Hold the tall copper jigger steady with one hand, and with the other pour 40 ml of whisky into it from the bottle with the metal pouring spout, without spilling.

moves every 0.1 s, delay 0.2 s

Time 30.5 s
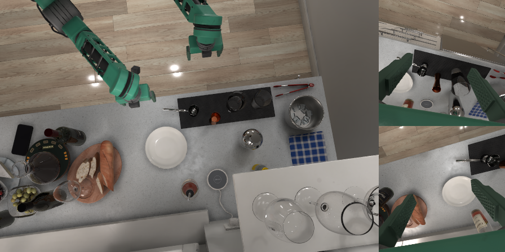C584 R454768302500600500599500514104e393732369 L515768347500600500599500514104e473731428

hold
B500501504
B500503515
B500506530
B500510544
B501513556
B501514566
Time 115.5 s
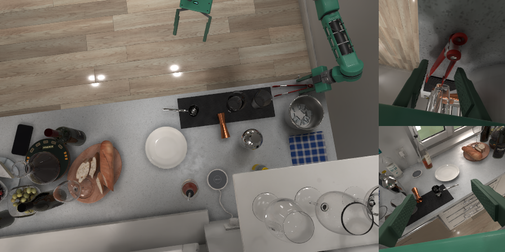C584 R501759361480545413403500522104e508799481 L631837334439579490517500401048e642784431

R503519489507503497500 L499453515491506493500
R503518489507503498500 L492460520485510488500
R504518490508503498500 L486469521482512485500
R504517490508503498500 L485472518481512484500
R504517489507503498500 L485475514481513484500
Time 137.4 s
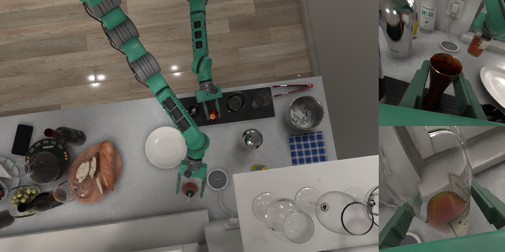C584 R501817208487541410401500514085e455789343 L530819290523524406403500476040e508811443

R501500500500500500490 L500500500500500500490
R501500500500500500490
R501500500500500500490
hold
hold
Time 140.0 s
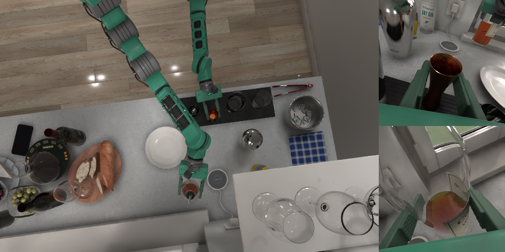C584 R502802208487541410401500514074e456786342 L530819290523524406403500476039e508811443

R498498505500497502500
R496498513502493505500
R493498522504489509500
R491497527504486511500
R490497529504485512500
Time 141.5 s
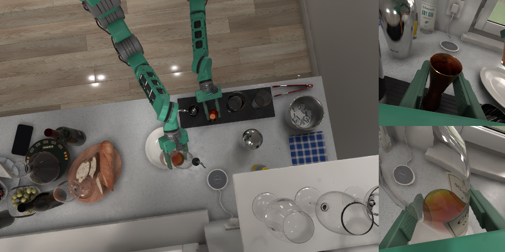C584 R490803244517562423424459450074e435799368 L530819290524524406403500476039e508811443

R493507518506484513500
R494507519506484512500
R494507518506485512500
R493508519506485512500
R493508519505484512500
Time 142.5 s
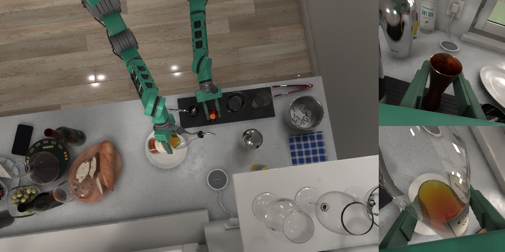C584 R483811263522584449483452414074e430796373 L530819290523524406403500476039e508811443

R491507518505485512500
R493506516505487511500
R494505514504489509500
R495503510503491507500
R496502508503494506500
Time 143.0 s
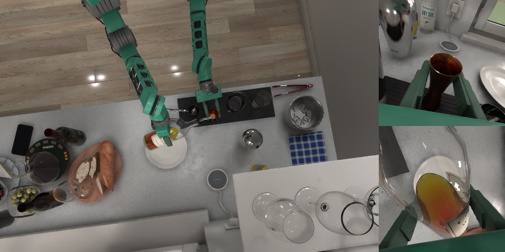C584 R480815272517591461511459409074e429794374 L530819290524524406403500476039e508811443

hold
R499497501500499501500
hold
hold
R500498499
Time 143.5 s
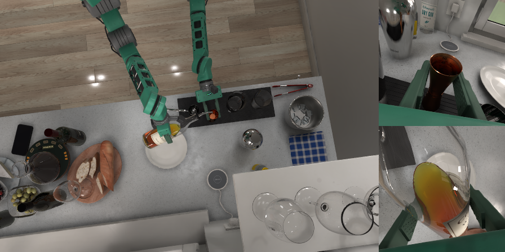C584 R478816274514593465521463409074e429793375 L530819290524524406403500476039e508811443

R498498498498500505500
R492497498495500512500
R489494498492500517500e504500503
R489491497492500518500e505501502
R492486496492500518500e507498500
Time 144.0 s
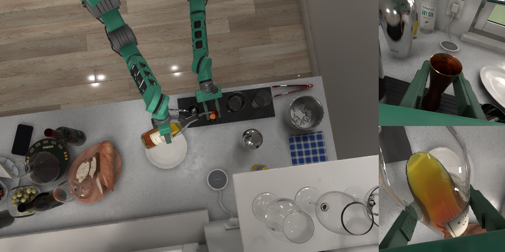C584 R476816274505592461524461411074e430792375 L530819290524524406403500476039e508811443

R494482496492500518500e508496498
R496477497492500518500e510497498
R498473499492500519500e511497496
R500470500493500516500e511494496
R502473500494500513500
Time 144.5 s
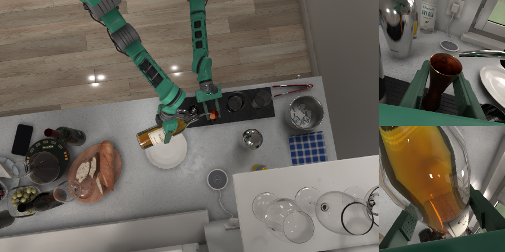C584 R472809273477583449537459417074e433792375 L530819290524524406403500476039e508812443

R502481500496500508500
hold
R500495500
hold
hold
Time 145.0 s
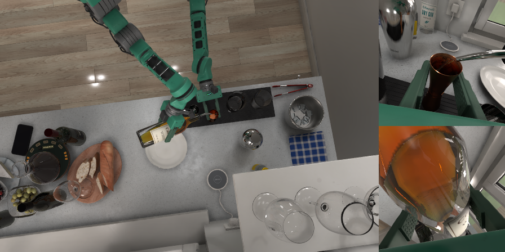C584 R473800273464574443544460420074e437790374 L530819290524524406403500476039e508811443

hold
hold
hold
hold
hold
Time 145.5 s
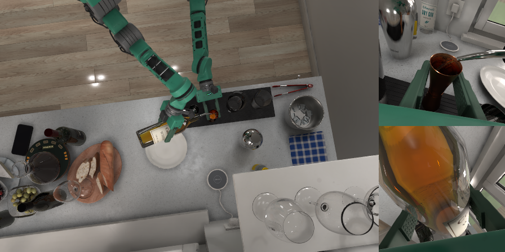C584 R473800273464574443544459420074e437790374 L530819290524524406403500476039e508811443

hold
hold
hold
hold
hold
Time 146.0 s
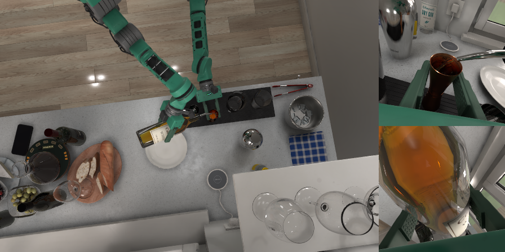C584 R473800273464574443544459420074e437790374 L530819290524524406403500476039e508811443

hold
hold
hold
hold
hold
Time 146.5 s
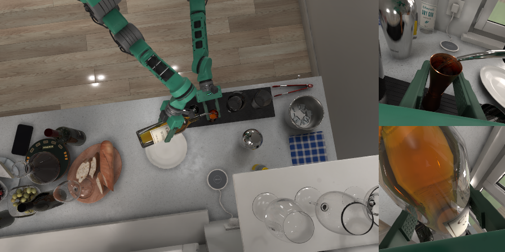C584 R473800273464574443544459420074e437790374 L530819290524524406403500476039e508811443

hold
hold
hold
hold
hold
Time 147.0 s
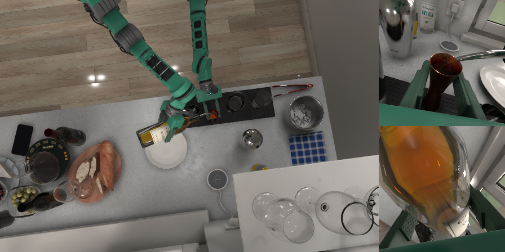C584 R473800273464574443544459420074e437790374 L530819290524524406403500476039e508811443

hold
hold
hold
hold
hold
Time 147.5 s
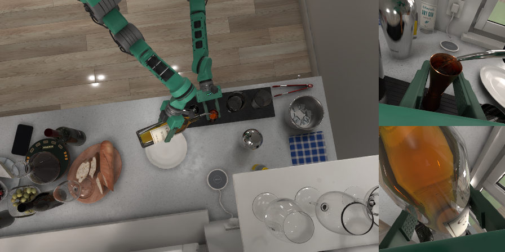C584 R473800273464574443544459420074e437790374 L530819290524524406403500476039e508811443

hold
hold
hold
hold
hold
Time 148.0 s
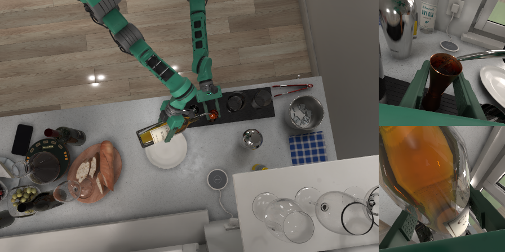C584 R473800273464574443544459420074e437790374 L530819290524524406403500476039e508811443

hold
hold
hold
hold
hold
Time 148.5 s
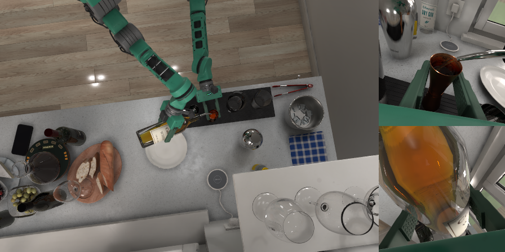C584 R473800273464574443544459420074e437790374 L530819290524524406403500476039e508811443

hold
hold
hold
hold
hold
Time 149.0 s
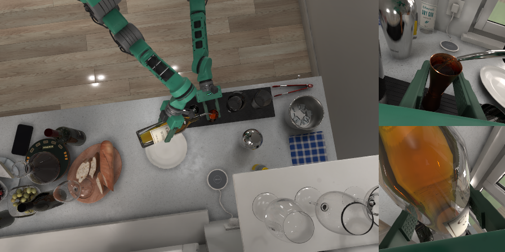C584 R473800273464574443544459420074e437790374 L530819290524524406403500476039e508811443

hold
hold
hold
hold
R499513499503500493500
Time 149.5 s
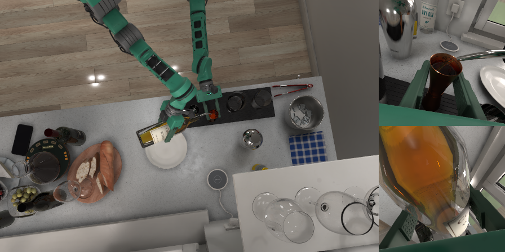C584 R473800273464574443544459420074e437790374 L530819290523524406403500476039e508811443

R499527499506500486500
R498532500508500482500
R501525501508500482500
R504518501508500482500
R507512502507500483500
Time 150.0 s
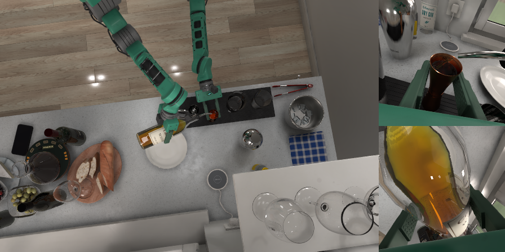C584 R473810273480584450536459416074e434793374 L530819290524524406403500476039e508811443

R508507504507500483500
R509504505507500483500
R509501504506500486500
R508499502504500490500
R504497501
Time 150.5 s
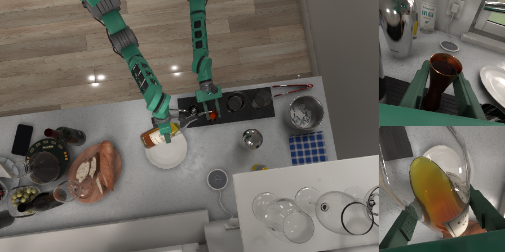C584 R477817275510593463523462410074e430796374 L530819290524524406403500476039e508811443

R501497501500500499500
R500497500
hold
hold
hold
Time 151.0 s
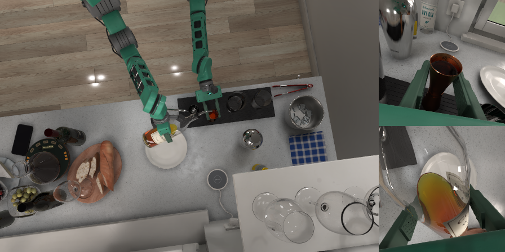C584 R478816275514593465521463410074e430797374 L530819290524524406403500476039e508811443

hold
R499498500
hold
hold
hold
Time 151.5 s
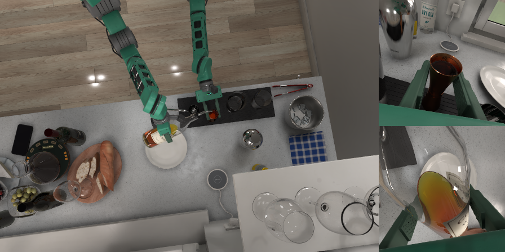C584 R478817275514593465521463410074e430797374 L530819290524524406403500476039e508811443

L500500499500500500510
hold
hold
L500501499
L500503499
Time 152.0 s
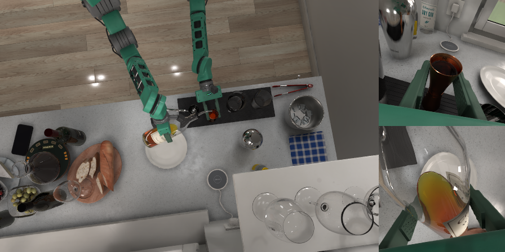C584 R478817275514593465521463410074e430797374 L530819290524524406403500476039e508811443

L500503499500500500493
L500503500
L500502500
L500503499
L500504499
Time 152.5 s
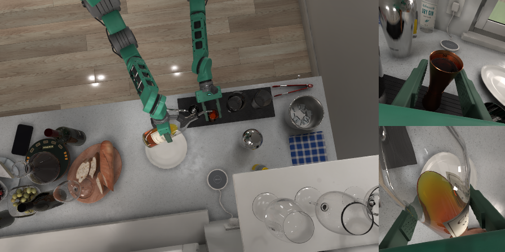C584 R478817275514593465521463410074e430797374 L530820290524524406403500476049e508812443

L500503499
L500503500
R500498499500500501500 L500503499
L500503499
L500503499
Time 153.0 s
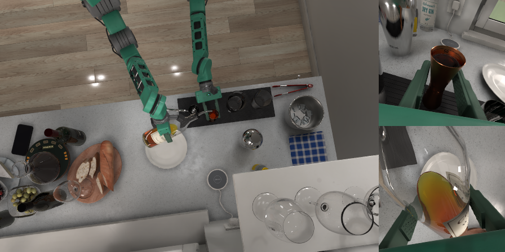C584 R478817275514593465521463410074e430797374 L530822290524524406403500476040e508812444

L500503500
L500504500
L500503499
L500503499500500500508
L500502499
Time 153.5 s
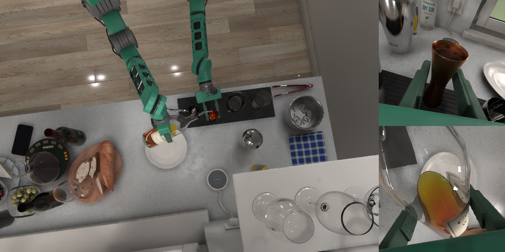C584 R478817275514593465521463409074e430797374 L530824290524524406403500476040e508812444

hold
hold
hold
hold
hold
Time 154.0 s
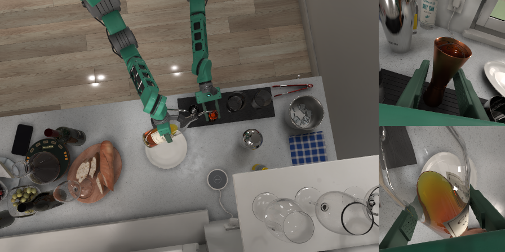C584 R478817275514593465521463409074e430797374 L530825290524524406403500476048e508812444

hold
hold
hold
hold
hold
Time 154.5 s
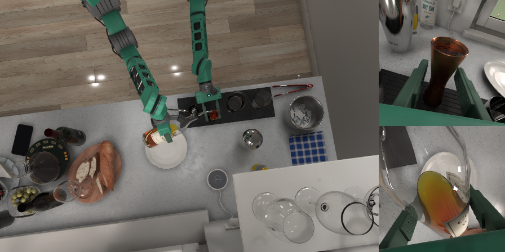C584 R478817275514593465521463409074e430797374 L530825290524524406403500476048e508812444

hold
hold
hold
hold
L500488500
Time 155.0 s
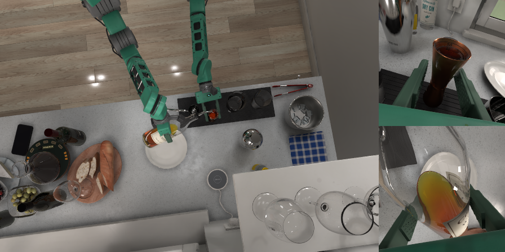C584 R478817275514593465521463409074e430797374 L530825290524524406403500476048e508812444

L500478500500500500460
L500480499499500500460
L500494499500500500460
hold
hold
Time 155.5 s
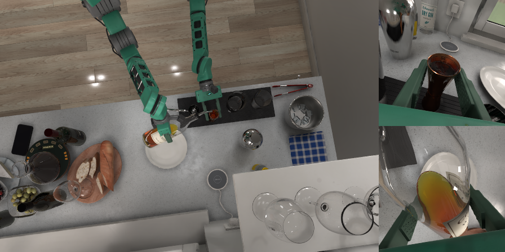C584 R478817275514593465521463409074e430797374 L530819290524524406403500476047e508811443

L500499499500500500460
L500499499500500500490
L500499499500500500490
L500499499500500500490
hold
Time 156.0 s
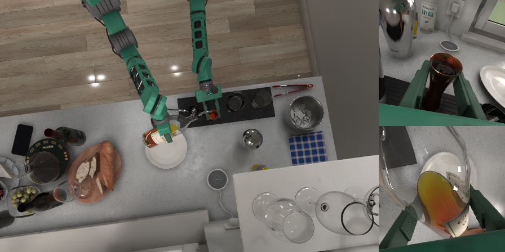C584 R478817275514593465521463409074e430797374 L530819290524524406403500476039e508811443

hold
hold
hold
hold
hold
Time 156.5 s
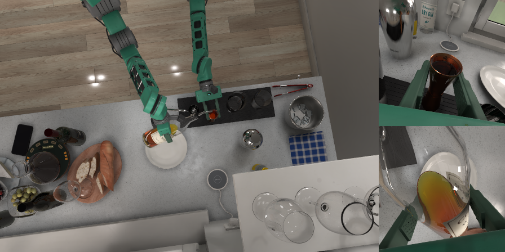C584 R478817275514593465521463409074e430797374 L530819290524524406403500476039e508811443

hold
hold
hold
hold
hold
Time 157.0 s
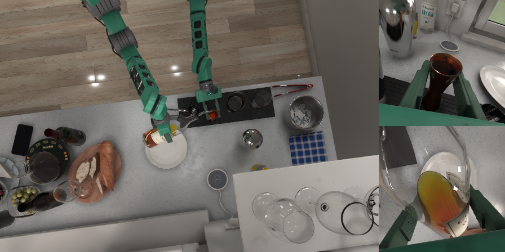C584 R478817275514593465521463409074e430797374 L530819290524524406403500476039e508811443

hold
hold
hold
hold
hold
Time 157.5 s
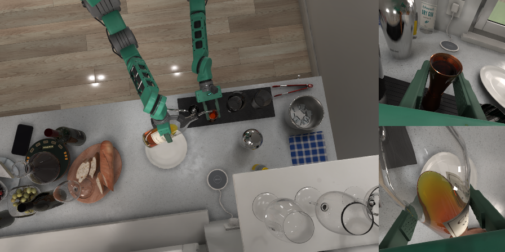C584 R478817275514593465521463409074e430797374 L530819290524524406403500476039e508811443

hold
hold
hold
hold
hold
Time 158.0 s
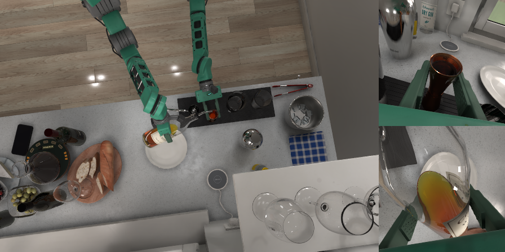C584 R478817275514593465521463409074e430797374 L530819290524524406403500476039e508811443

hold
hold
L501499499499500500510
hold
hold
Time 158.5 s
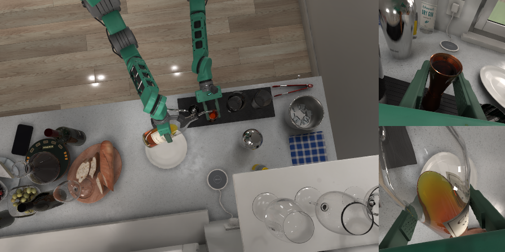C584 R478817275514593465521463409074e430797374 L530819290524524406403500476039e508811443

L500500499
L500501499
L500502499501500500497
L501503500
L501502500
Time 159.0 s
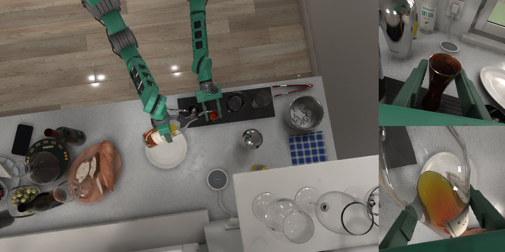C584 R478817275514593465521463409074e430797374 L530819290524524406403500476049e508811443

L500503500
L500503499
L500502499
L500502499
L500502500
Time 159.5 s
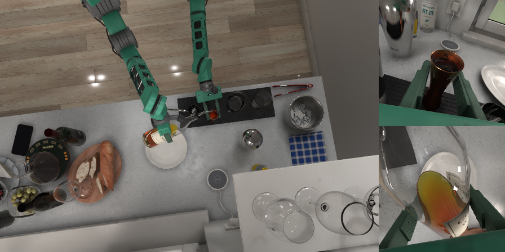C584 R478817275514593465521463409074e430797374 L530820290523524406403500476039e508811443

L500503500
L500502499
L500502499
L500501499
L500502499
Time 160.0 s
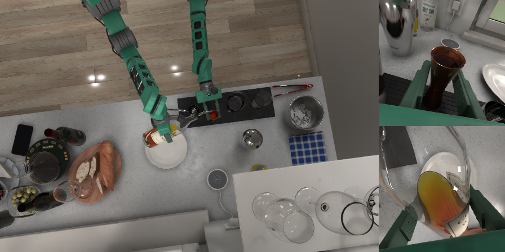C584 R478817275514593465521463409074e430797374 L530822290524525406403500476039e508812443

hold
hold
hold
L500500500499500500509
hold
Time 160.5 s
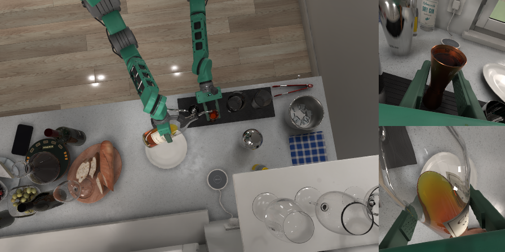C584 R478817275514593465521463409074e430797374 L530822290524524406403500476039e508812443

hold
L500499499
hold
hold
hold
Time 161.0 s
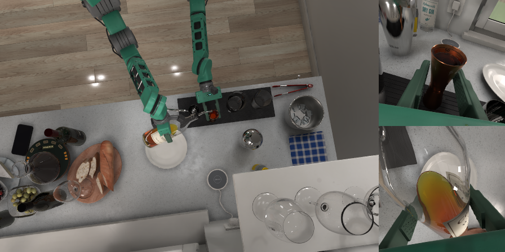C584 R478817275514593465521463409074e430797374 L530822290524524406403500476046e508812444

hold
hold
hold
R501496496498503498500 L500499502500500500510
R503494492497507495500 L499497505
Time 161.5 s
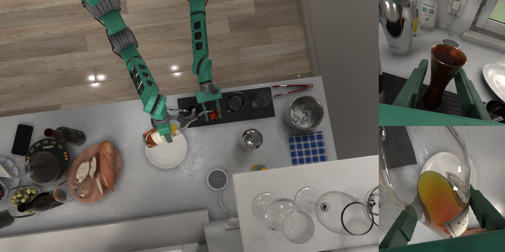C584 R478817275514593465521463409074e430797374 L530822290524524406403500476048e508812444

R506491486496511492500 L497495511
R507489482494514490500 L496492516
R508489481494515489500 L494489522
R508490481494515489500 L493487528
R508489480494515489500 L492487530
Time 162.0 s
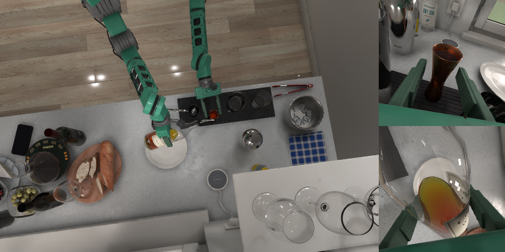C584 R481814268519588456497456410074e430799372 L528819296524524406403500476058e508813450

R508489480493516489500 L493488527
R507489480493516488500 L495490520
R507489481493516488500 L497492514
R506489481494515489500 L499496507
R507487480494515489500 L499498502
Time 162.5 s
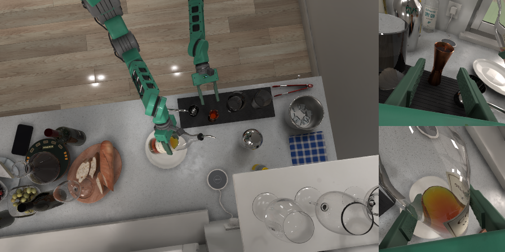C584 R485810258523578442463451421074e431802371 L525814309523524406403500476058e507815462

R507488480493516489500
R507489481493516489500
R506489482494515489500
R506488480494515488500
R506489478494516488500
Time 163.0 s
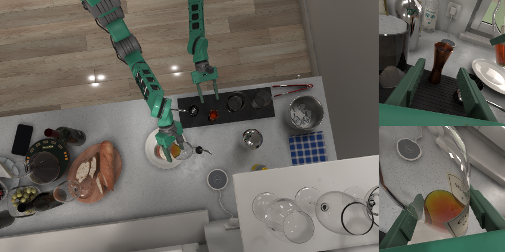C584 R488806250520568429437454438074e433803369 L525813310524524406403500476058e507815462

R507491476494516489500
R509494473494515489500
R510496470494515489500
R511497468494516489500
R511497468494516489500
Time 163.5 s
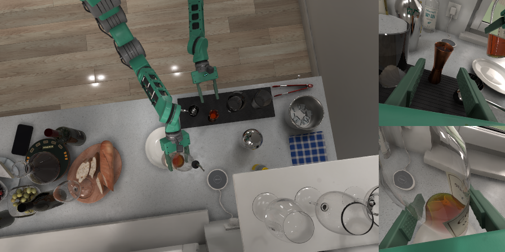C584 R492803237513557419414465462074e437802364 L525813310524524406403500476058e507815462

R511498468493515488500
R510498469494515489500
R510498469494515489500
R511497469494516489500
R510501469494516488500
